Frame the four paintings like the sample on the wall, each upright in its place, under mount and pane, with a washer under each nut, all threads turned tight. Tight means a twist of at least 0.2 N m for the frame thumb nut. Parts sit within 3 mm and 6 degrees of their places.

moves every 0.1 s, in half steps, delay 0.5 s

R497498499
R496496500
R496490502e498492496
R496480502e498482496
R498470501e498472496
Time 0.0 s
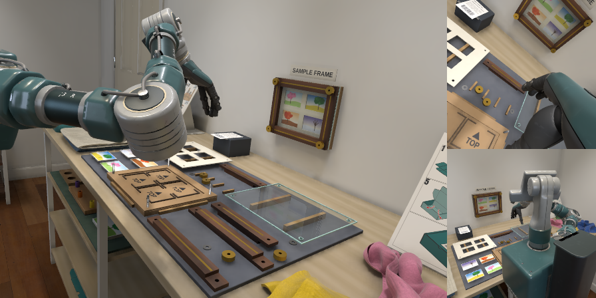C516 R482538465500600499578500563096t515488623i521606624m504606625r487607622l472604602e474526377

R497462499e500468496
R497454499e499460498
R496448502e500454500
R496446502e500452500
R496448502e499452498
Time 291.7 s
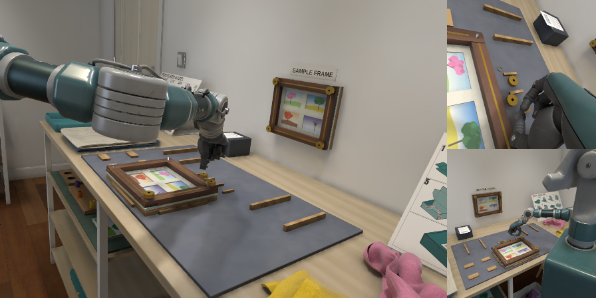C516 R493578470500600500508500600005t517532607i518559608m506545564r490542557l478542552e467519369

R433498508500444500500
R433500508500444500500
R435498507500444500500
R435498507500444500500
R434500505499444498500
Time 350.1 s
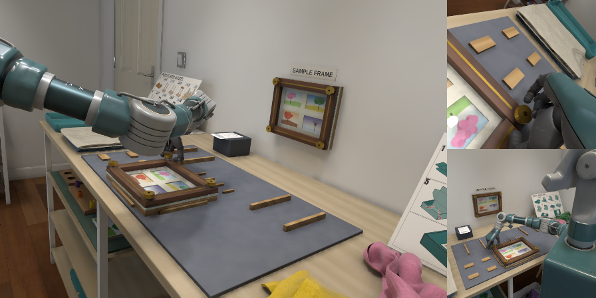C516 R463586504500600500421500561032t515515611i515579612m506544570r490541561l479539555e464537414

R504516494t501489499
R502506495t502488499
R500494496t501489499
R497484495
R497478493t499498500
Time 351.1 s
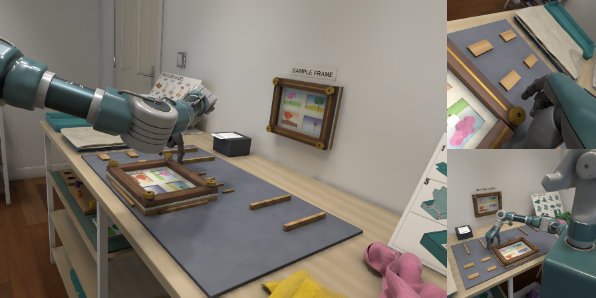C516 R464581503500600500421500561052t517499623i515590626m506544574r490540566l478539560e464536414

hold
hold
R497500499
hold
hold
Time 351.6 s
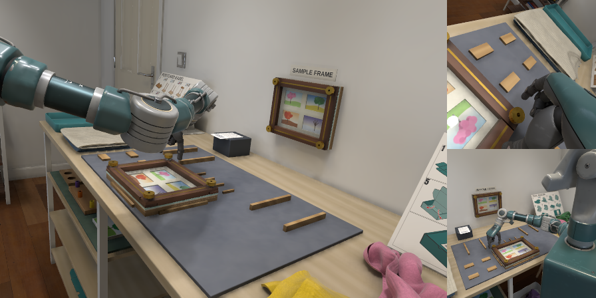C516 R464579502500600500421500561049t515503624i515590626m506544574r490540566l478539560e465535412

hold
R507502492
R519506484
R533506485
R539502493
R534498497
R529498495499500498500i500497500
R520500486i500495500
R512500479i500493501
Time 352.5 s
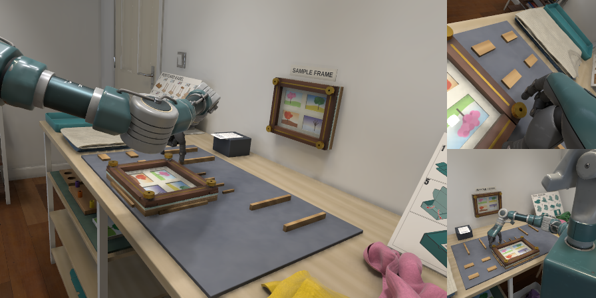C516 R467580500500600500421500561049t515503625i515590626m506544574r490540566l478539560e465535412

R500498471i501493501
R489498468i503493501
R478500468i504494501
R467502472i505497501
R466498489i503502500
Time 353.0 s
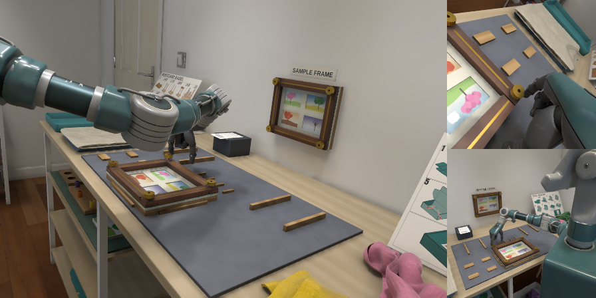C516 R475581499500600500421500561051t515503625i513594624m506544574r490540566l478539560e465535413

R471500500i501504500
R479500512i499505500
R484500518
R494498525e497494526
R504498527i497504499
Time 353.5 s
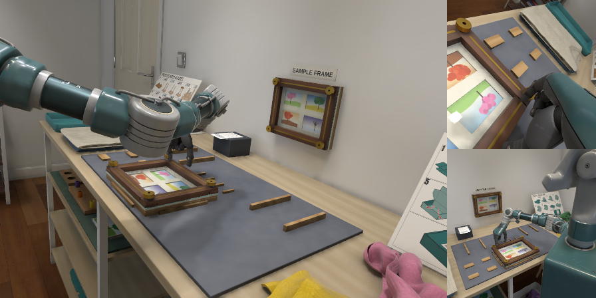C516 R472580492500600500421500562046t515503625i516585626m506544574r490540566l478539560e467535405

R515498526i497503499
R523498520
R527498509i497497500
R525496497i499496500
R515496486i500495500
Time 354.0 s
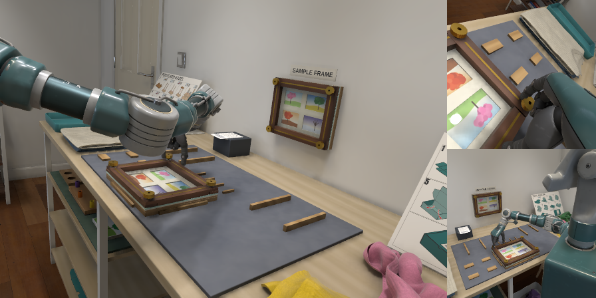C516 R468581496500600499420500560049t515503625i518590626m506544574r490540566l478539560e466535407

R508498479
R499500474i501496501
R491500471i503496501
R479500470i504496501
R466500470
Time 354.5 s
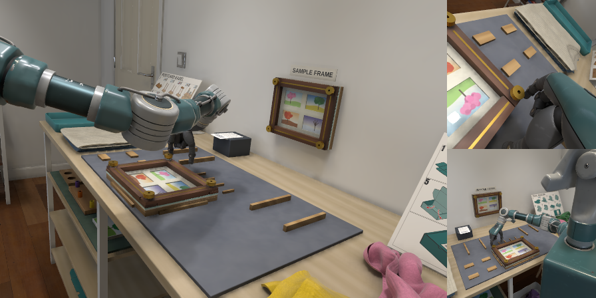C516 R474581500500600500421500561050t515503625i513592625m506544574r490540566l478539560e465534413

R465500486i504503501
R470500501i502505500
R477502513i501504500
R485500520i499504500
R496498524i499503500
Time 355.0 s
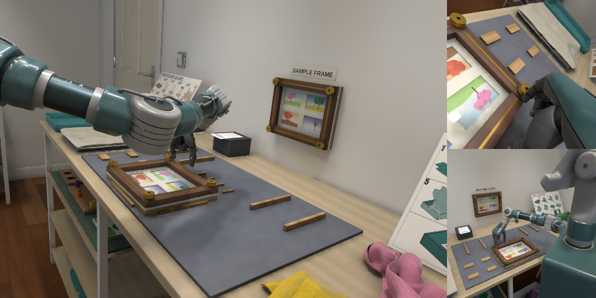C516 R474581494500600500422500562046t515503625i514584625m506544574r490540566l478539560e467534407

R505498524i498503499
R514498524
R523498520
R527498509i497496500
R522498496i498495501
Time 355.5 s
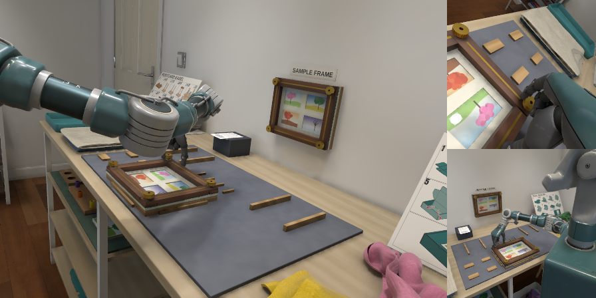C516 R468581495500600499421500561048t515503625i518589626m506544574r490540566l478539560e466535406

R515498486i499494501
R509498478
R501500473i501495500
R490500469i502495501
R479500470i503496501
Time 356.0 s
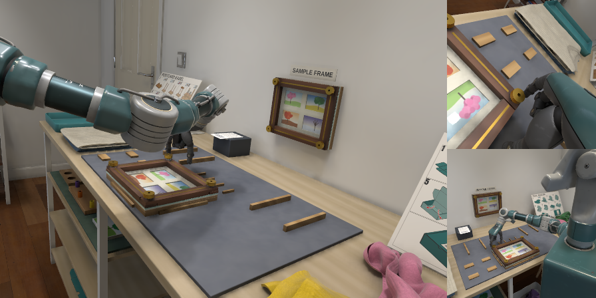C516 R473581500500600500421500561051t515503625i514594625m506544574r490540566l478539560e465535413

R468500475i504500501
R466498489i503504500
R470500501i502505500e501496493
R477500511i501506499e499498507
R485498520i500505499e497500521
